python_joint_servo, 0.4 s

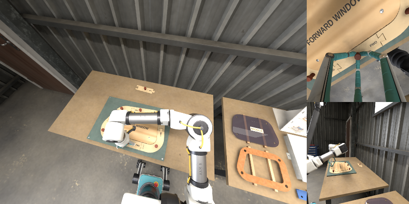R joints 134 -3 -92 97 -64 84 78, 366 194 882, -1 -1 -100, -94 -34 1, 12, tips 0 -13 198, 10 7 198, -10 6 198. Torso joints 143. Base. Camera 303 9 1632, 47 8 -88, 17 -99 0
arm.servo_j([2.332, -0.051, -1.602, 1.692, -1.109, 1.473, 1.365])
arm.gripper.move(0.012)
arm.move_thumb(0.000, -0.013, 0.198)
arm.move_index(0.010, 0.007, 0.198)
arm.move_middle(-0.010, 0.006, 0.198)
torso.move(0.143)
base.move(0.000, 0.000, 0.000)

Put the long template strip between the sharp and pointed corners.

arm.servo_j([2.333, -0.051, -1.601, 1.691, -1.108, 1.474, 1.366])
arm.gripper.move(0.018)
arm.move_thumb(0.000, -0.015, 0.198)
arm.move_index(0.012, 0.008, 0.199)
arm.move_middle(-0.013, 0.008, 0.199)
